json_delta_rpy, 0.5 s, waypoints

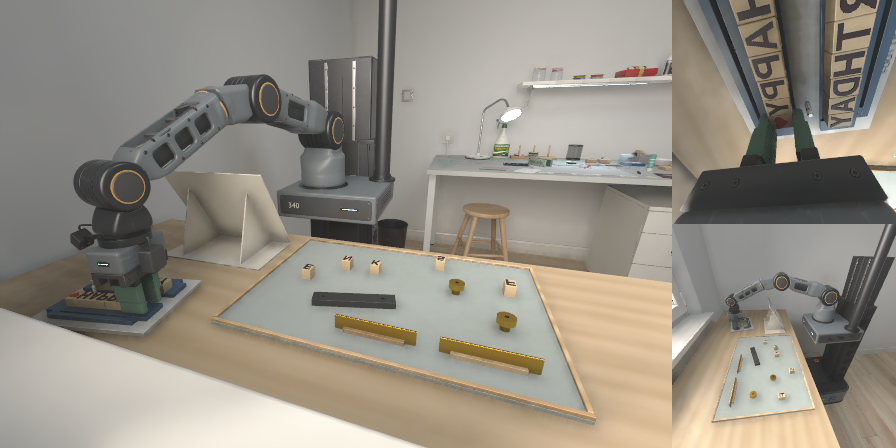R 676 -83 32, 0 0 -100, -98 -19 0, 23. Base. Camera 996 361 312, -89 -31 -33, -32 95 -1

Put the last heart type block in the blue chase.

{"arm": {"position": {"x": 0.1, "y": 0.0, "z": -0.1}, "rotation": {"roll": 0.1, "pitch": 0.5, "yaw": 0.0}, "grip": 0.40}}
